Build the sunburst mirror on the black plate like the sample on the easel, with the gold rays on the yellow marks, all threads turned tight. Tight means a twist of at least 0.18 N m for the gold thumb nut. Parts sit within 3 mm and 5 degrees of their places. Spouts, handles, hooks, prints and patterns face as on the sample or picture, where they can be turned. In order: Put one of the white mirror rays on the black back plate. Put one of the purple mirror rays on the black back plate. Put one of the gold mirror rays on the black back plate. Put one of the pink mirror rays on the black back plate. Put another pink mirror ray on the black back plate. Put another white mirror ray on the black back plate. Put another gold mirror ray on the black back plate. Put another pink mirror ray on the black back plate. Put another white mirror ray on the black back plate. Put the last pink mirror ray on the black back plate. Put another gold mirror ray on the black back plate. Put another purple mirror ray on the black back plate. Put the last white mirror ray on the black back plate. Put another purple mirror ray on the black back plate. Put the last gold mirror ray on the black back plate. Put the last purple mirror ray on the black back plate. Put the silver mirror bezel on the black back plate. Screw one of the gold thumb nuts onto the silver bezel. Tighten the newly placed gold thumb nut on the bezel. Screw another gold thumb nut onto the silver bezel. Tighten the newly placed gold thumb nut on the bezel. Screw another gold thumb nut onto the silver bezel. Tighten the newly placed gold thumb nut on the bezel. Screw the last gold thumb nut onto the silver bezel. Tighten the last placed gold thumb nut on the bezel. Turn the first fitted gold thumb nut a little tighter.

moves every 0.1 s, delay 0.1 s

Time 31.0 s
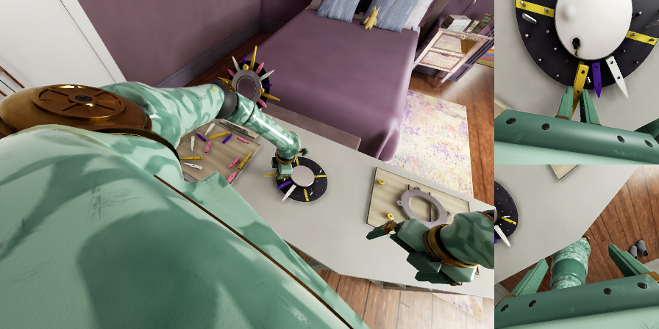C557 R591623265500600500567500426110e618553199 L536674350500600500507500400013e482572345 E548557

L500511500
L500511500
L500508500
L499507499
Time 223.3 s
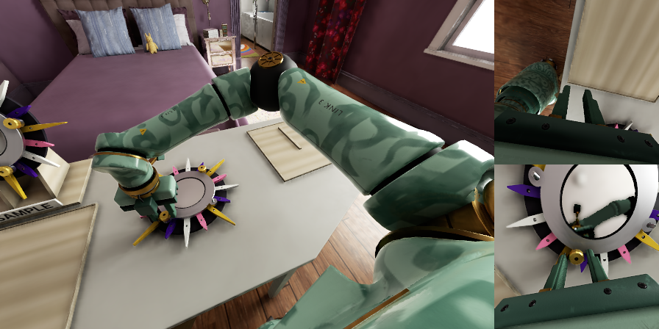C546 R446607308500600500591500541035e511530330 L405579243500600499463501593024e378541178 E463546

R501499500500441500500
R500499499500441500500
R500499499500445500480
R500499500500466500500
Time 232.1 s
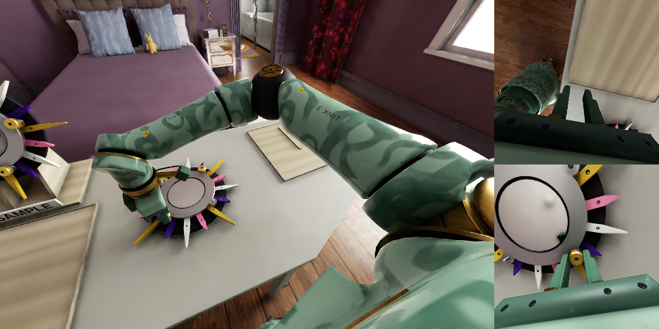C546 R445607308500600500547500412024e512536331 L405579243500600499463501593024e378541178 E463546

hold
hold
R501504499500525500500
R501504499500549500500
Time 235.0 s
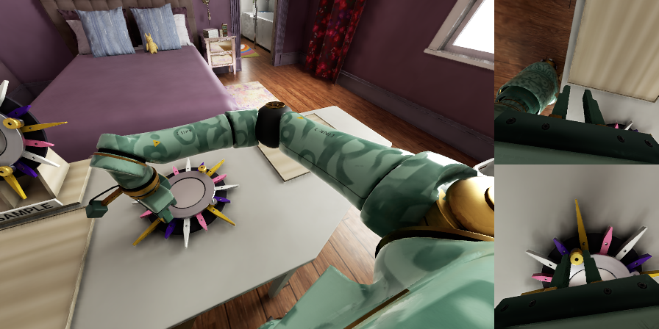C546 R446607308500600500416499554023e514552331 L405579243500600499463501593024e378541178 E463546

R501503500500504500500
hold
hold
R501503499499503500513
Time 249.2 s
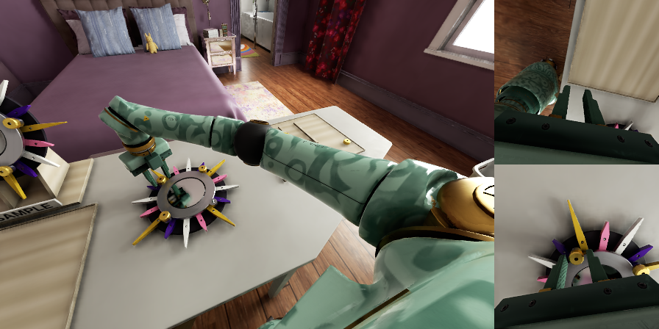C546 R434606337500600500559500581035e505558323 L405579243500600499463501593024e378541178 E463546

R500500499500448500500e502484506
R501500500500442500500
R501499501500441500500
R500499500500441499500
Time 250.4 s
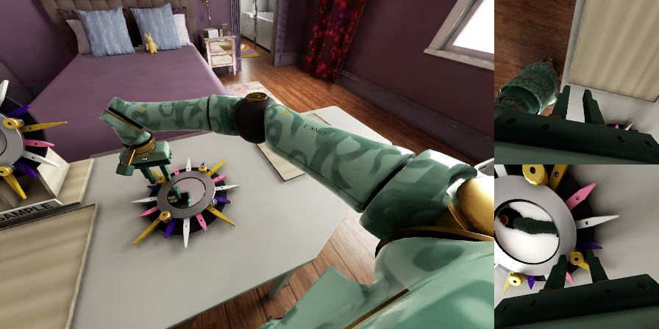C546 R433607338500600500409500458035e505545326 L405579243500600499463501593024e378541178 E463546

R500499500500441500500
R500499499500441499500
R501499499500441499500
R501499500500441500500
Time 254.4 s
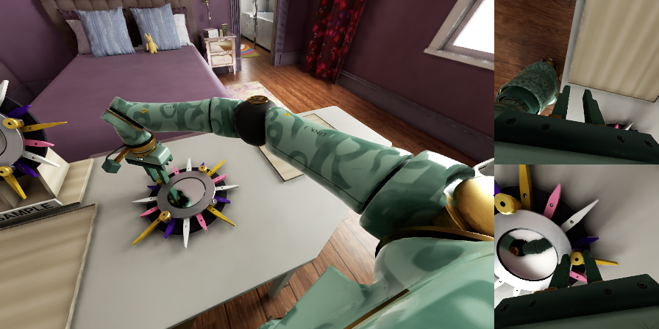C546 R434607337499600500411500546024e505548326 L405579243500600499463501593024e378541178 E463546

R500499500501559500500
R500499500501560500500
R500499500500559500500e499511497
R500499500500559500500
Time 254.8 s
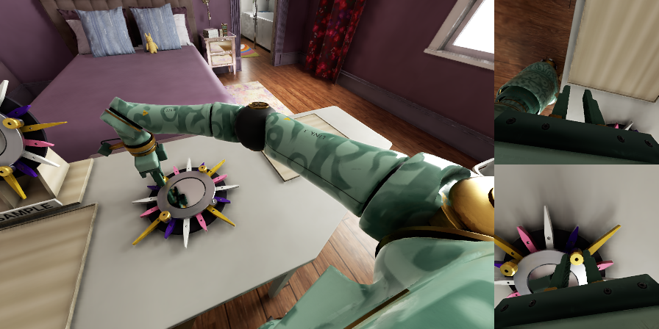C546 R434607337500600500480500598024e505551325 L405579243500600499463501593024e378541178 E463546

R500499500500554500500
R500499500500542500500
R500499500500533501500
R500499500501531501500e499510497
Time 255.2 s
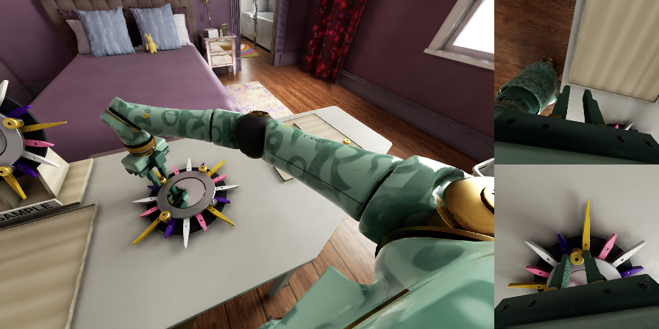C546 R434607337500600500546500589024e505554324 L405579243500600499463501593024e378541178 E463546

R500499500501523501500e498515494
R500499500500511501500
hold
hold
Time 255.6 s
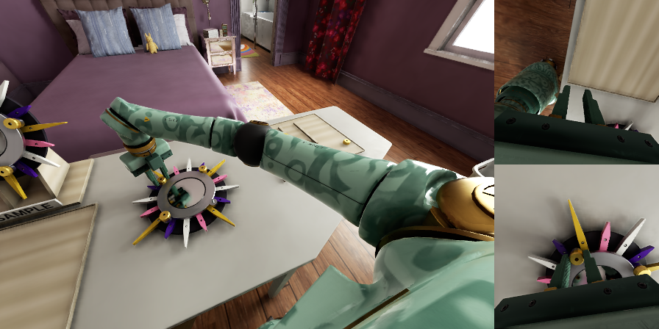C546 R434607338500600500564500577024e504558323 L405579243500600499463501593024e378541178 E463546

hold
R500499500501500500510
hold
hold
R500499499500499501500
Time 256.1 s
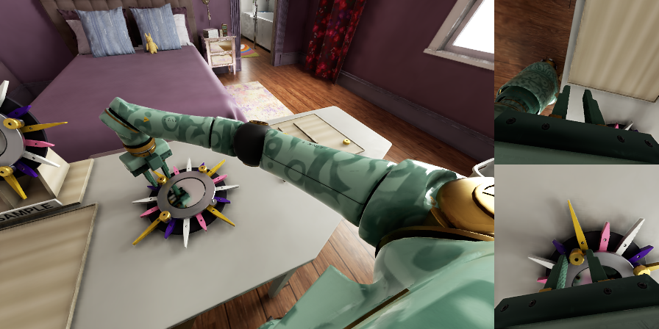C546 R433607338500600501564499576034e504558323 L405579243500600499463501593024e378541178 E463546

R500500499500486500500
R501500500500463500500
R500499500500446500500e502485507
R501499500500441499500
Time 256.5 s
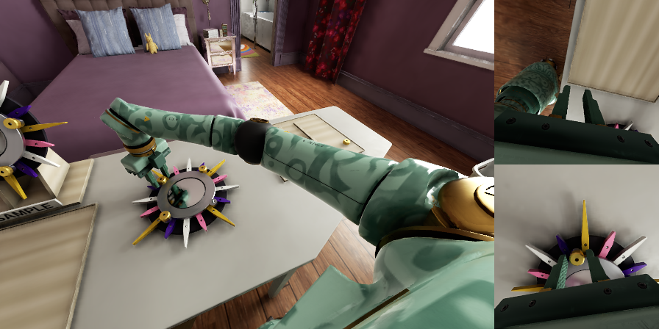C546 R433607338499600500521500598034e505555324 L405579243500600499463501593024e378541178 E463546

R501499500500442499500
R500499499500442500500
R501499499500441500500
R501499500500441499500
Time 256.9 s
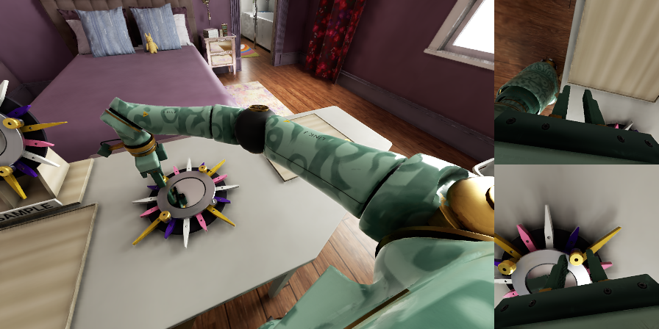C546 R433607337499600500437499578034e505550326 L405579243500600499463501593024e378541178 E463546

R500499500500441499500
R500499500500441500500
R501499499500441500500
R501499500500441500500
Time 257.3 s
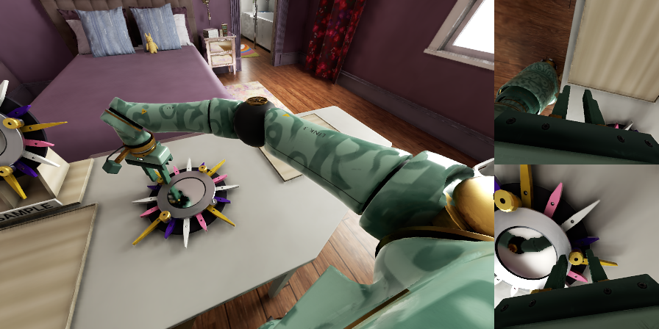C546 R433607338500600500400500499034e505547326 L405579243500600499463501593024e378541178 E463546

R500499500500441500500
R500499499500441500500
R501499499501441500500
R501500500500441500500
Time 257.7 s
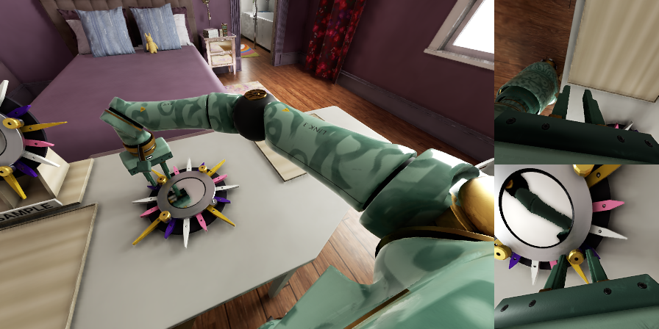C546 R434607337500600501438500422034e505543326 L405579243500600499463501593024e378541178 E463546

R500499500500441499500
R500499499500441499500
R500499499500441500500
R501499500500441500500
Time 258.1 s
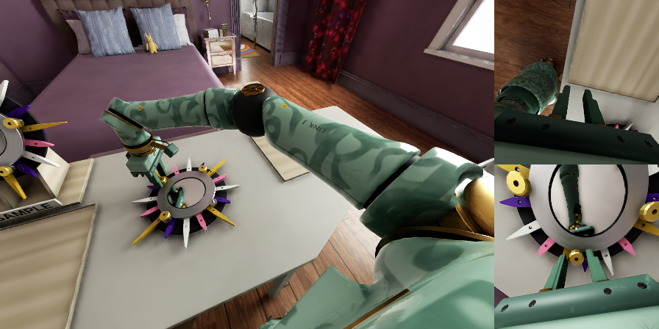C546 R433607337500600500523500403034e504541326 L405579243500600499463501593024e378541178 E463546

R501499500500441500500
R500500500500441500500
R500500500500441499500
R500499499500440499500e499499499
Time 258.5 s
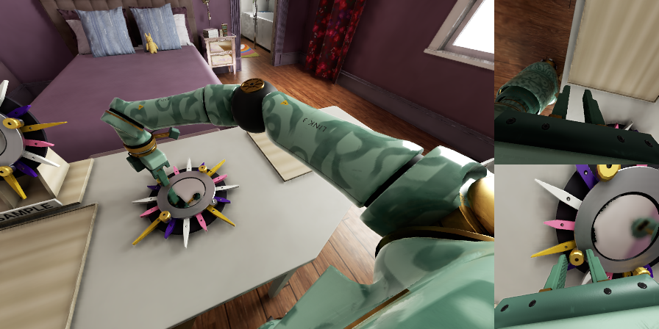C546 R433607338500600501590501457034e504539326 L405579243500600499463501593024e378541178 E463546

R501499499500441500500
R501500500500441500500
R501499500500441499500
R500499499500441499500
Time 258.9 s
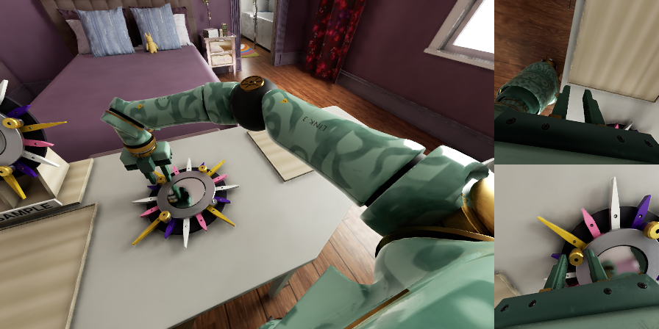C546 R434607337500600500590500544034e504538326 L405578243500600499463501593024e378541178 E463546

R500499500500454500483
R501499500500478500500
hold
hold
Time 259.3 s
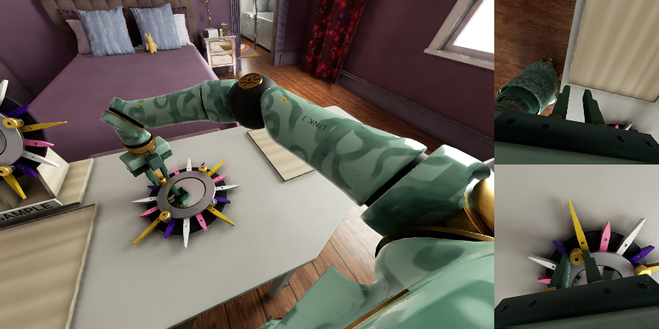C546 R433607337499600500564500577025e504537326 L405578243500600499463501593024e378541178 E463546

R501499500500514500500
R501499500500537500500
R501499500500554500490
R501499500500559500500
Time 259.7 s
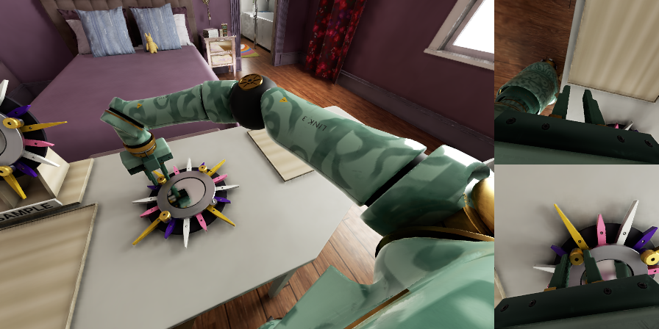C546 R434607337500600500592500538025e504538326 L405578243500600499463501593024e378541178 E463546

R501499500500559501500
R501499500500559501500
R500499500500559501500
R500499500500559501500e502508501
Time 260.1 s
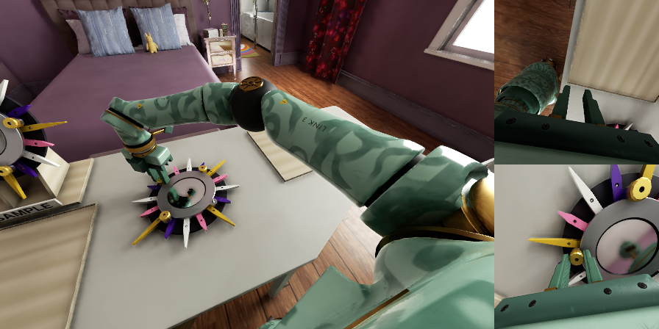C546 R434607337500600500588500452025e504539326 L405578243500600499463501593024e378541178 E463546

R500499500500559501500
R500499500501559501500
R500499500501559501500
R500499500501559501500
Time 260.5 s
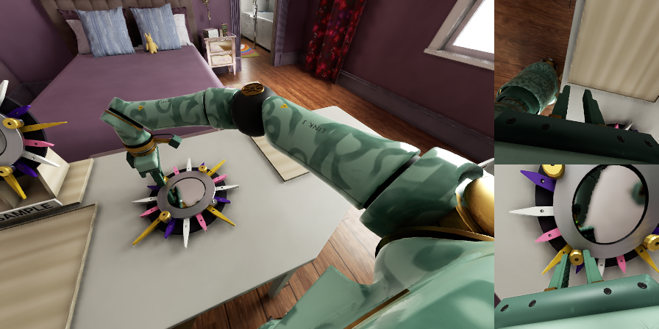C546 R434607337500600500517500401025e504542326 L405579243500600499463501593024e378541178 E463546

R500499500501559501500
R500499500501559501500
R500499500501559501500
R500499500501559501500
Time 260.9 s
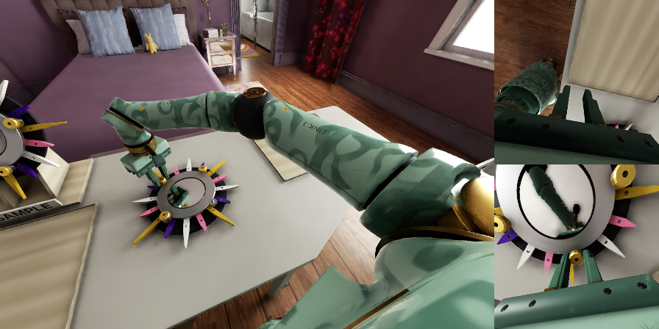C546 R434607337500600499434499425025e505544326 L405579243500600499463501593024e378541178 E463546

R500499500501559501500
R500499500501560500500
R500499500501560500500e500509499
R500499500501559500500
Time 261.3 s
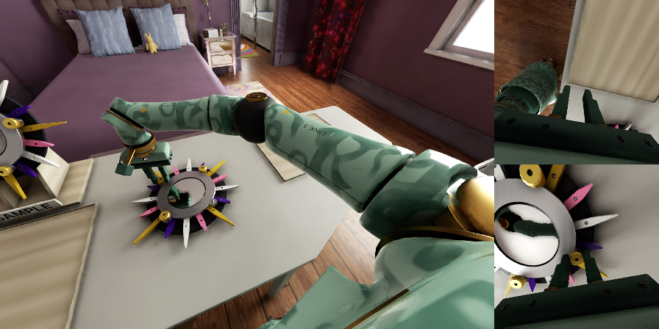C546 R434607337500600499400500506025e505547326 L405579243500600499463501593024e378541178 E463546

R500499500501559500500
R500499500501559500500
R500499500501559500500
R500499500501559500500
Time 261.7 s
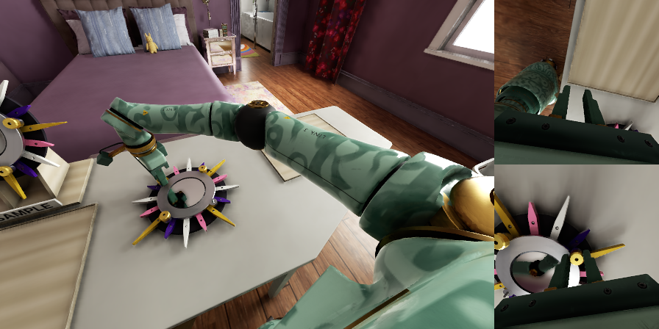C546 R434607337500600500442500581025e505550326 L405579243500600499463501593024e378541178 E463546

R500499500501559500500
R500499500501559500500
R500499500500553500500
R500499500500541500500
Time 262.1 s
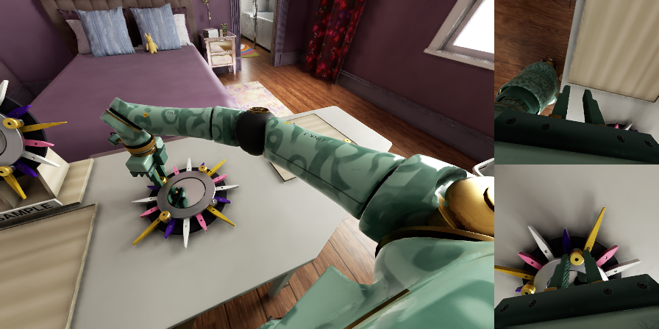C546 R434607337500600500524500597025e505553325 L405579243500600499463501593024e378541178 E463546

R500499500501533500500
R500499500501530501500e499514496
R500499500501522501500e498518494
R500499500501510501500
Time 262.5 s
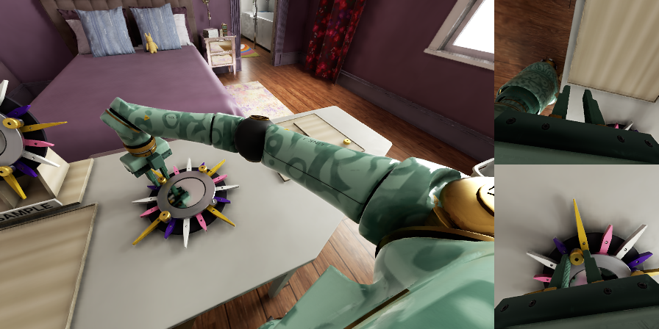C546 R434607337500600500563500578025e505558323 L405579243500600499463501593024e378541178 E463546

hold
hold
R500499500501499500510
hold
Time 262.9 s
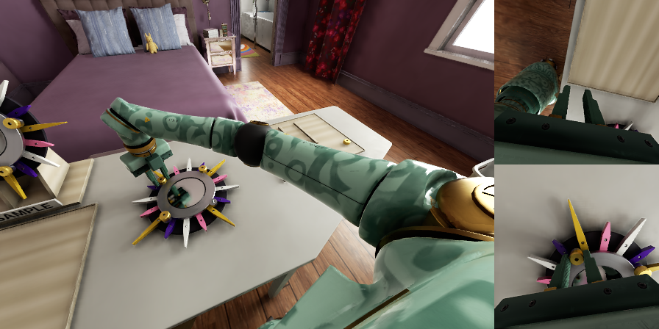C546 R434607338500600500564500577034e504558323 L405579243500600499463501593024e378541178 E463546

hold
R500499499500500501500
R500499499500495500500
R500499500500473500500
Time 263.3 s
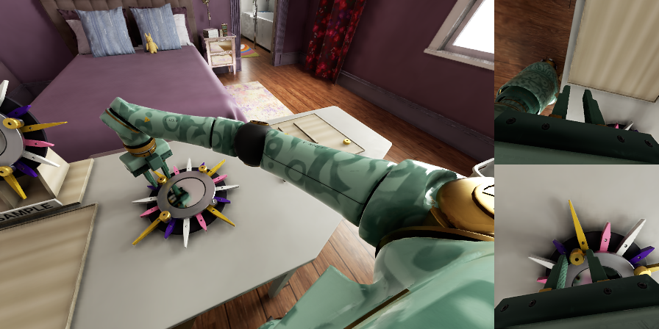C546 R434607338500600500562500579035e504558323 L405579243500600499463501593024e378541178 E463546

R500499499500451500500e502487505
R501499500500442499500
R501499500500441499500
R501500500500441500500
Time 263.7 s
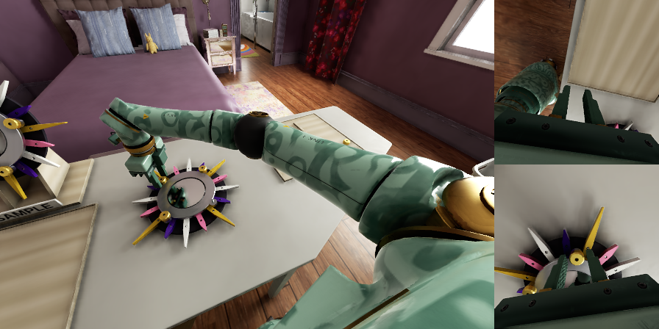C546 R433607338500600500485500599035e505553325 L405579243500600499463501593024e378541178 E463546

R501499500500441500500
R501499499500441500500
R500499499500441500500
R500500500501441499500
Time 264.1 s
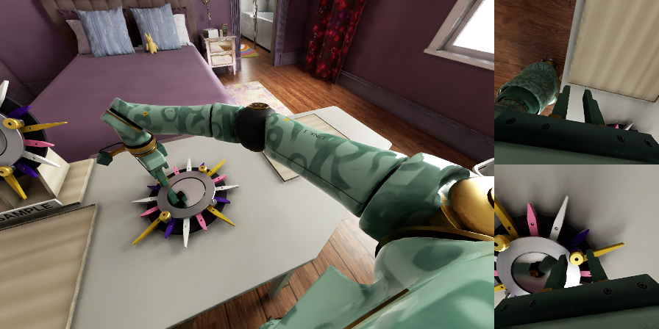C546 R433607338500600500414500550035e505549326 L405579243500600499463501593024e378541178 E463546

R500499500501441499500
R501499499500441500500
R501499500500441500500
R501499500500441500500
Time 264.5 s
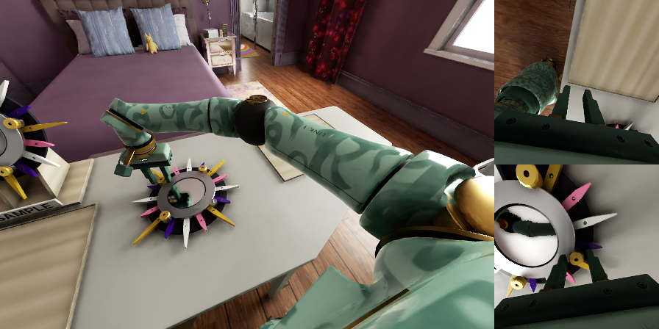C546 R433607338500600501407500464035e505546326 L405579243500600499463501593024e378541178 E463546

R500499499500441499500
R500499500500441499500
R500499500500441500500
R500499500500441500500
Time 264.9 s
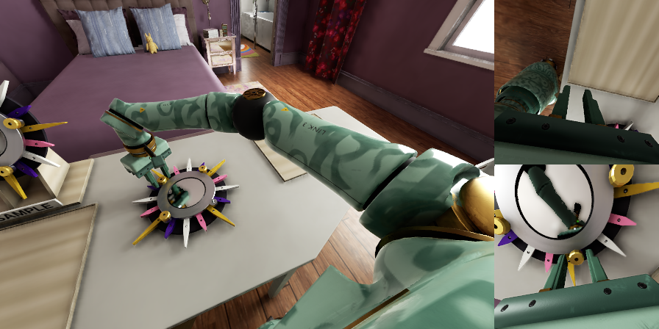C546 R433607338500600500470500405035e505543326 L405579243500600499463501593024e378541178 E463546

R501499499500441500500
R500499499500441500500
R501499500500441499500
R501500500500441499500
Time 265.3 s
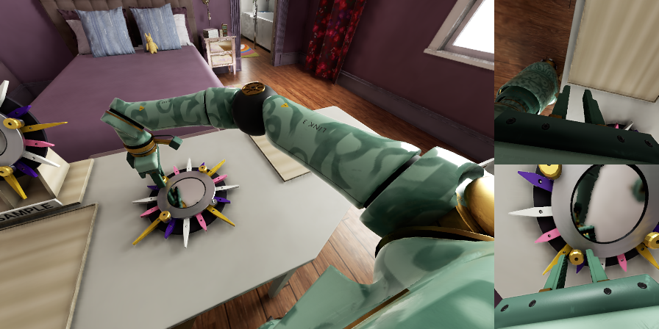C546 R433607338500600501556501417035e504540326 L405579243500600499463501593024e378541178 E463546

R500500500500441500500
R500499500500441500500
R501499500500441500500
R501499499500441499500
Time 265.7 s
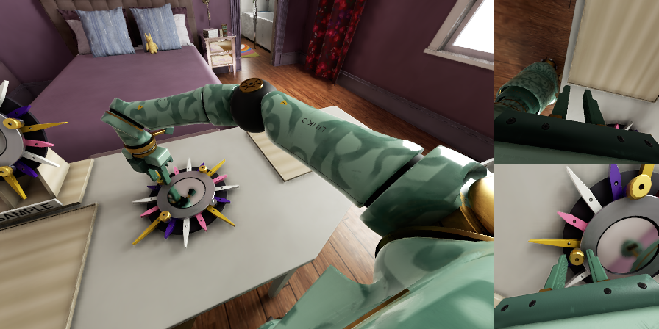C546 R433607338499600500600501492035e504539326 L405579243500600499463501593024e378541178 E463546

R501499499500441499500e499500500
R500499500500441500500
R500500500500447500483
R501499500500468500500
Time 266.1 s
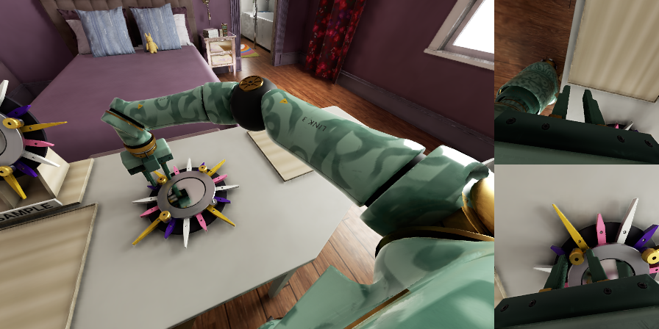C546 R433607338499600500571500570025e504538326 L405579243500600499463501593024e378541178 E463546

hold
hold
R501499499500506500500
R501499499500526500490
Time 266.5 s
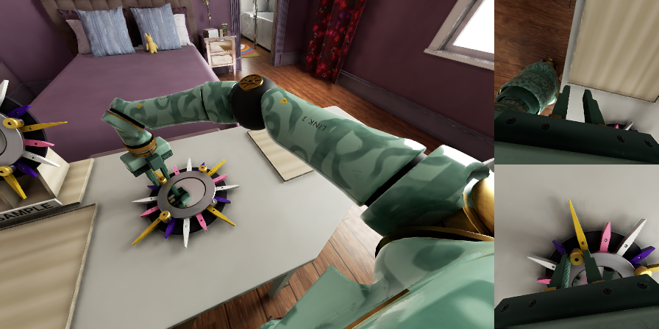C546 R433607338499600500566500575025e504538326 L405579243500600499463501593024e378541178 E463546

R501500499500546500500
R501500499500555500500
R501500499500557500500
R500501499500557500500
